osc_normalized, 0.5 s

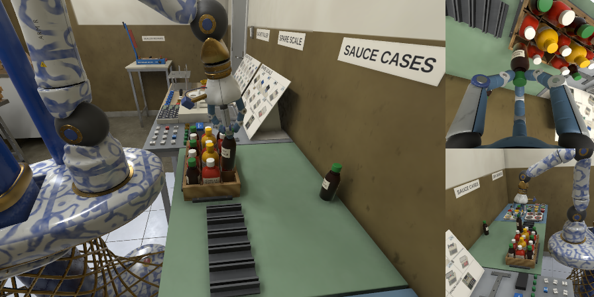R 402 -126 220, 20 1 -98, 42 90 10, 18, tips 0 -17 146, 15 9 146, -14 8 146. Base. Camera 180 -561 465, 36 77 -53, 91 -42 0

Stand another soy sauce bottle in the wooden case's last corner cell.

[0.002, -0.007, -0.219, 0.001, -0.020, 0.002, 0.95, 0.000, 0.000, 0.000, 0.000, 0.000, 0.000, 0.000, 0.000, 0.000, 0.000, 0.000, 0.000]
